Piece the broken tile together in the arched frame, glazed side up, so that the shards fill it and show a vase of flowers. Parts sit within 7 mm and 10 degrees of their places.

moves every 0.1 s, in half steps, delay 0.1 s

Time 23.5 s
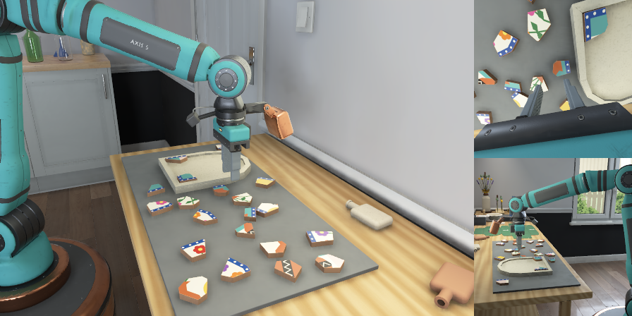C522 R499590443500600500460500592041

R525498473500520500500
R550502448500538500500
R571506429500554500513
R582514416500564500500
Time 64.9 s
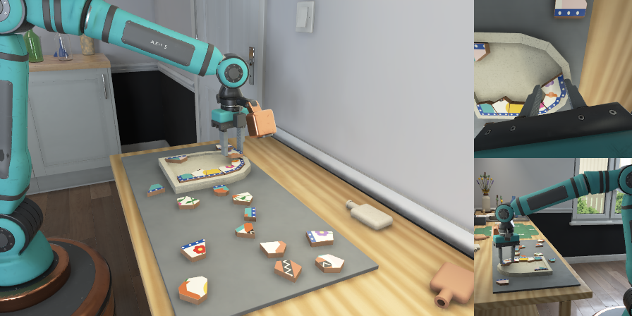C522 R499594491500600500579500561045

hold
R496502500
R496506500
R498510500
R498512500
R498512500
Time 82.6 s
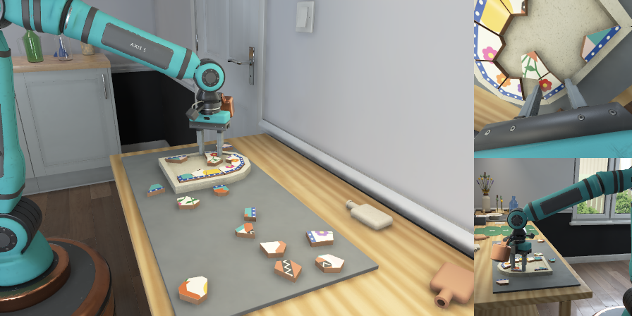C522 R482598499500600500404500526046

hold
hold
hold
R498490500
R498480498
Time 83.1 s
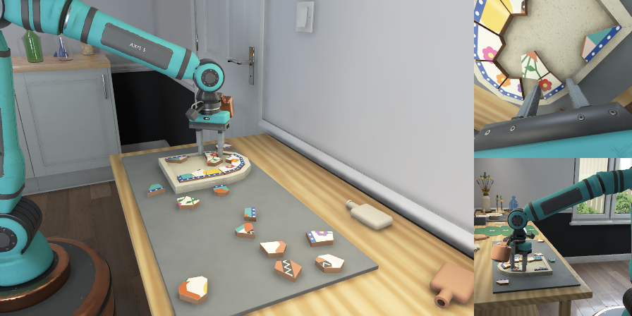C522 R482598499500600500404501526051

R503470488
R513464473
R528464451
R543468428500498500511
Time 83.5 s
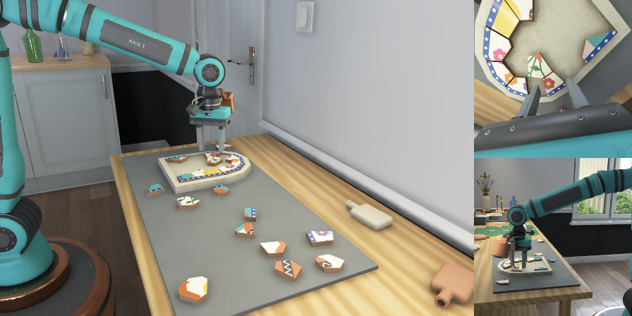C522 R483594496501600500404501526051

R558476401
R571484381500498500500
R578490368500498500500
R582494362500496500500
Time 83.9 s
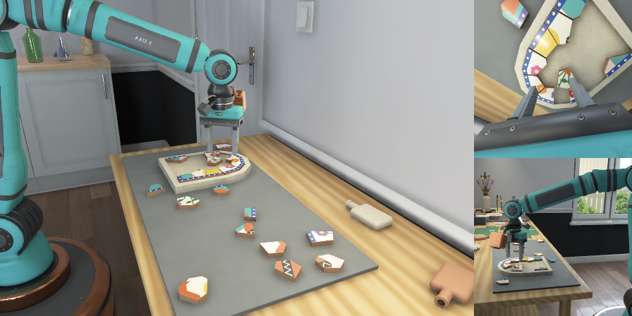C522 R493590480500600500403500525062

R582496360
R582498360
R582498360498498500500
R582498360498496498500
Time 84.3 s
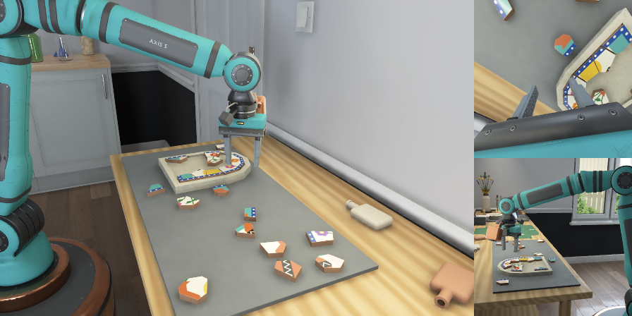C522 R507590457500600501403500524062

R582498360
R582498362498496498500
R582498362
R584498362498496500500
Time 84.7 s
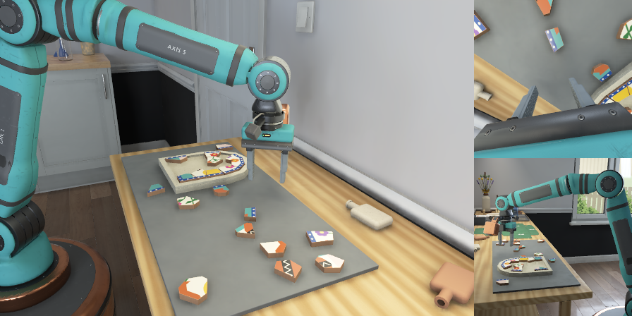C522 R521590434500600501402500522062

R584500360
R580506364
R571514379498498498500
R558520401
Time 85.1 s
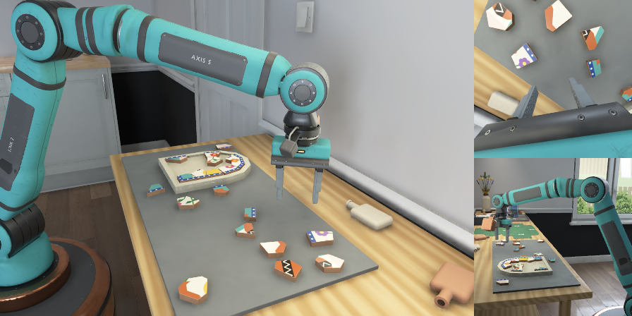C522 R535591412500600501402500520062

R541524428
R526522453500498500500
R513516473
R505506488
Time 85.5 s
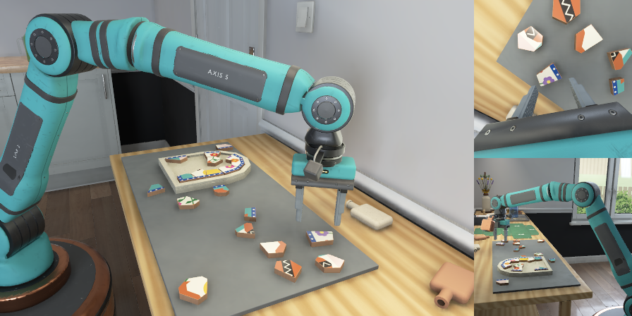C522 R542595400500600501402500519062

hold
hold
R498498500
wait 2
R498510500
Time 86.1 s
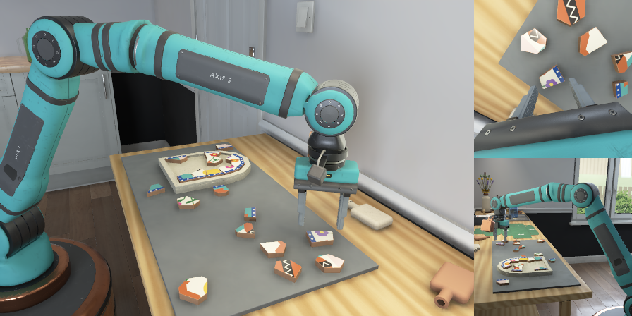C522 R543596399500600500402500519062

R498520500
R498528500500498500500
R498524500
R498516500
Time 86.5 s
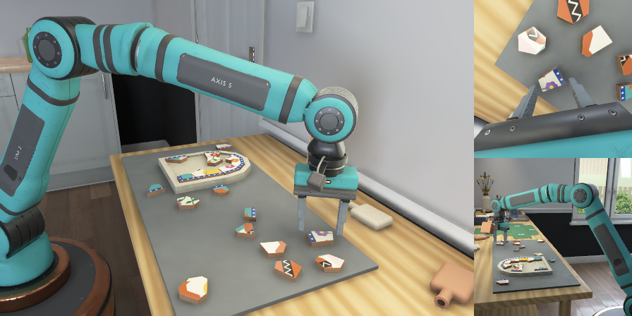C522 R543600399500600500402500518062

R498510500
hold
R498502500500500498485
hold
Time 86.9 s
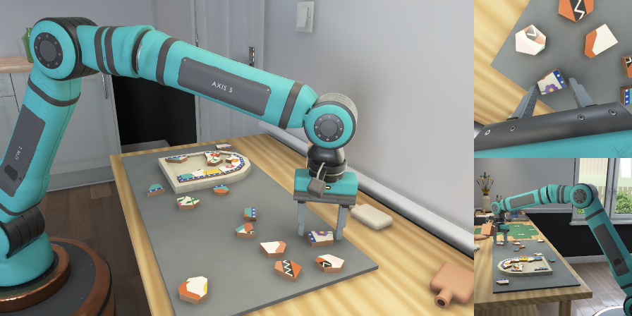C522 R543602399500600500402500518061

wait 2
R498496500
R498486500
R496474502500502500500
R491458512500508500500
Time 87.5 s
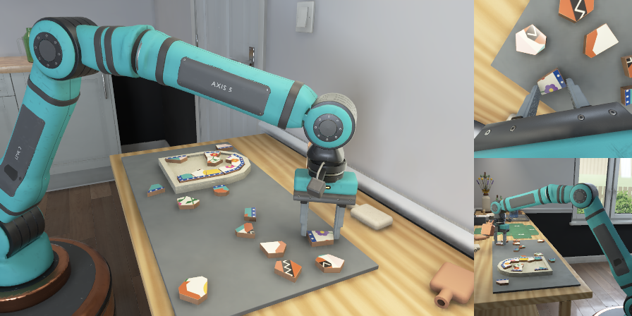C522 R543601399500600500402500518051

R483448527500516500500
R470448551500532500500
R457452578500546500500
R443464607500564500500
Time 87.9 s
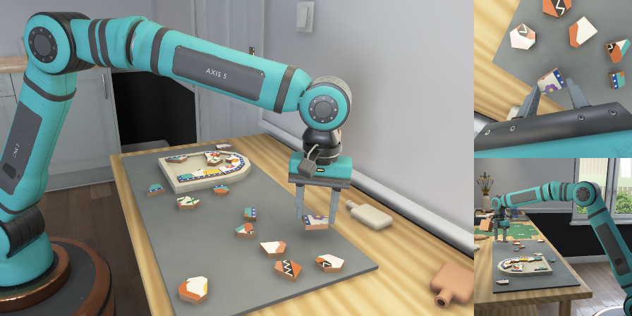C522 R541594404500600500404500529051

R432476629500578500500
R424486643500588500500
R420492648500590500500
R420494648502592500500
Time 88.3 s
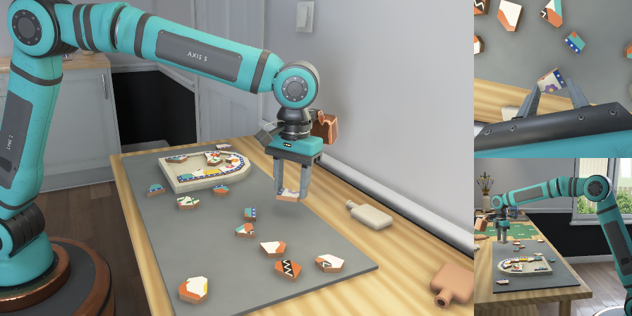C522 R530590425500600499426500568051

R418496650502592500500
R420496650502592500500
R420496650502592500500
R420496650502592500500
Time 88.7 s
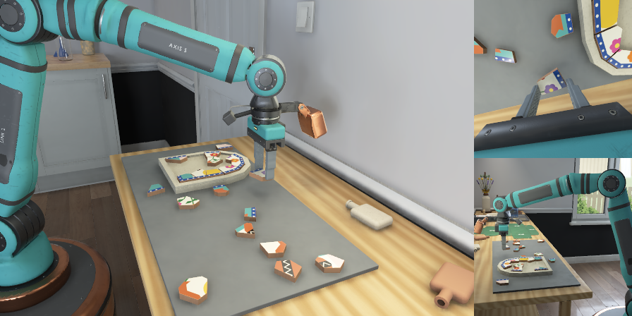C522 R517590450500600500471500596051

R420498650502592500500
R420500650500592500500
R422502646500590500500
R430506629500580500500
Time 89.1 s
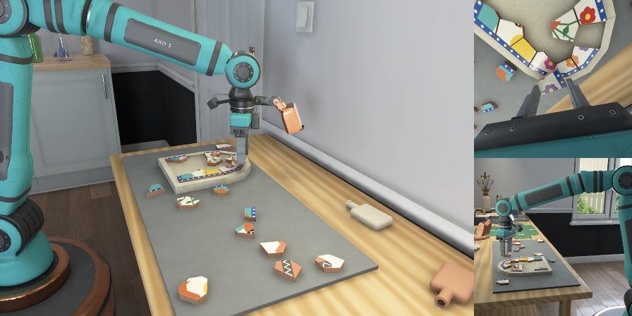C522 R504591475501600500523500597051

R441512607502566500500
R457514576502548500500
R472516551502532500500
R485510529502518502500
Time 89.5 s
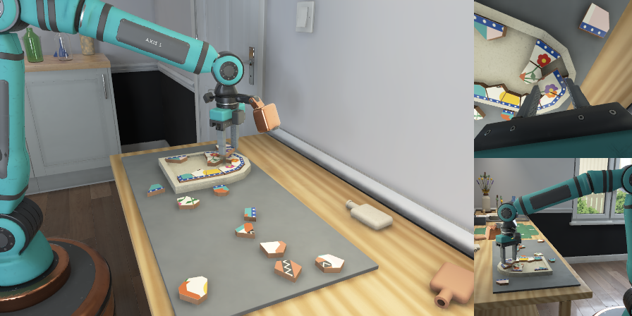C522 R495593492501600500557500582051

R491504514
R496500504500504500500
hold
hold
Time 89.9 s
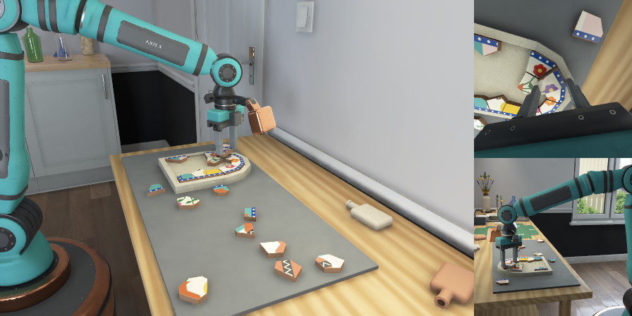C522 R494594495500600500561500579051

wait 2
R498500500
R498502500
R498506500
R496510500
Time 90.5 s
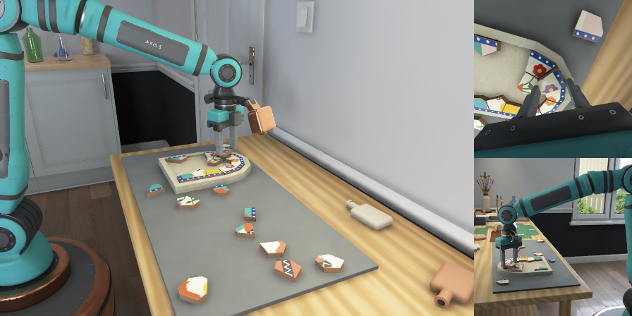C522 R494595495500600500561500579051

R496510500
R498508500
R498504500
hold
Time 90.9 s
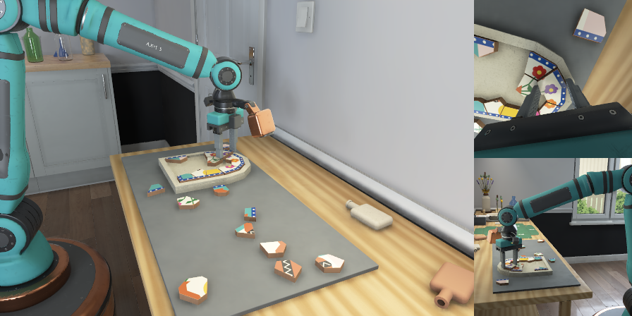C522 R494597495500600500561500579051

hold
hold
R498496498500498500510
R498496498500498500505
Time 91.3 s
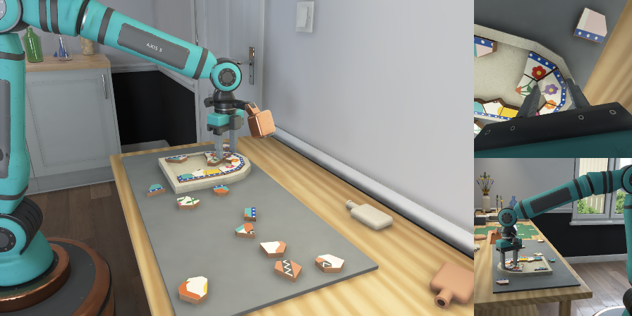C522 R494597495500600500561500579051

R498490500
R498484498500500500500
R493474486
R489470470
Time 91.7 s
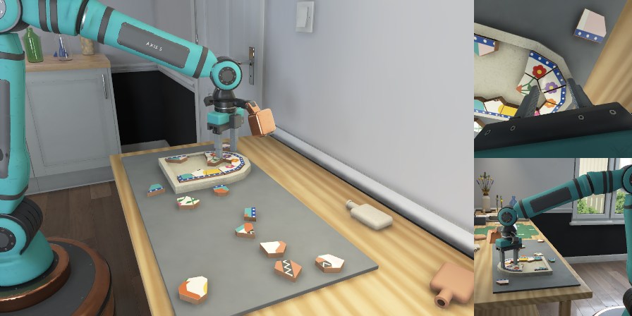C522 R494596495500600500561500579056

R477468443500498500500
R468472415500496500496
R459478384500494500500
R452484358500492500500
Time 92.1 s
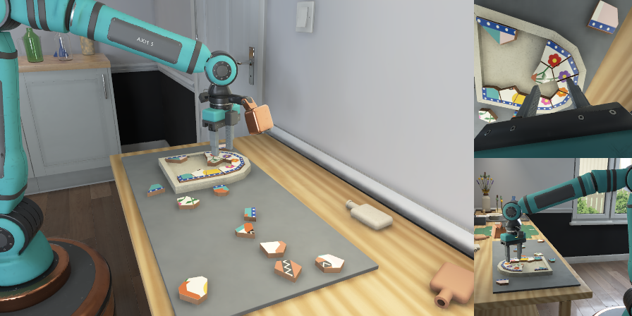C522 R491591485500600500560500580052

R447490344500492500500
R445496338498492500500
R445500336498492500500
R445506340498492500500
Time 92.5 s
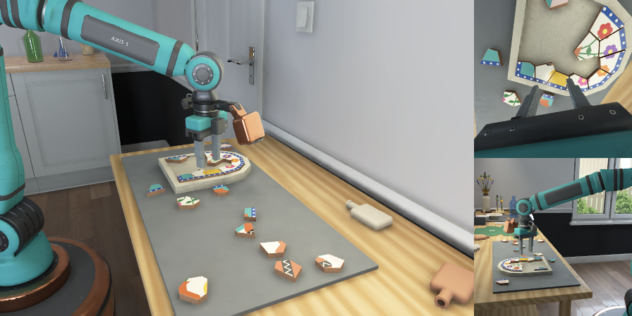C522 R483590459500600501556499583052

R450514356498492500500
R457522380498494500500
R468526413498496500500
R479524443
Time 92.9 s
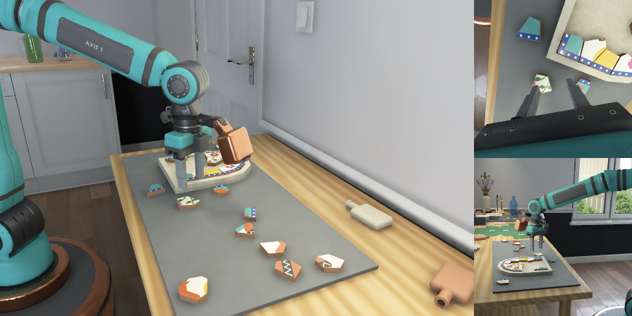C522 R475593436500600501553499585052

R489516468498498500500
R493508484
R496502494
hold
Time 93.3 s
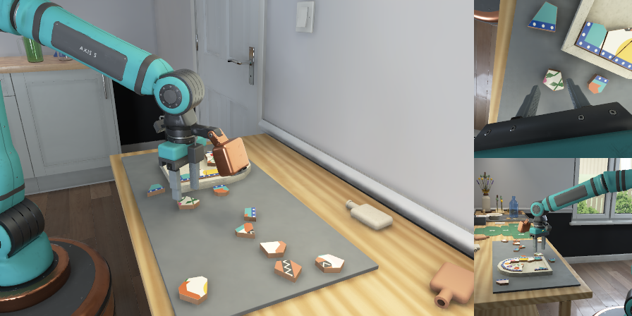C522 R473596431500600500552500585052

hold
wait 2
R498510500
R496520500
R496526500
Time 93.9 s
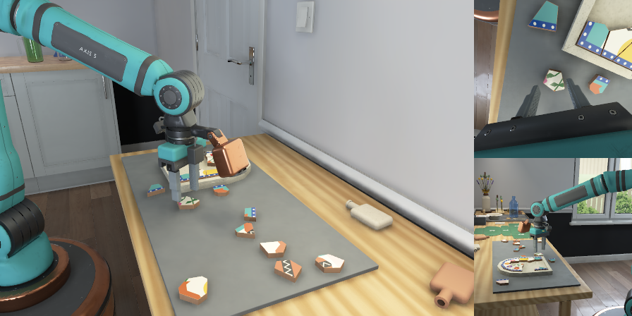C522 R473597431500600500552500585052

R498524500
R498518500
R498512500
R498506500
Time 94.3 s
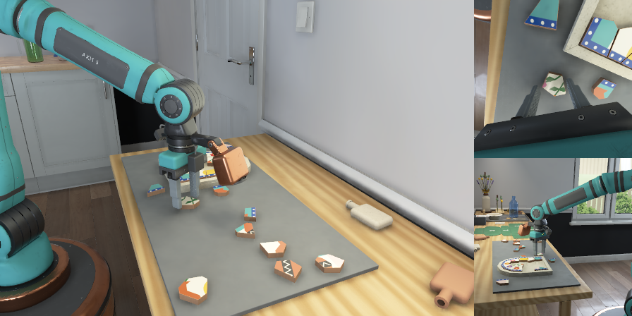C522 R473601431500600500552500585052

R498502500500500498486
hold
hold
hold
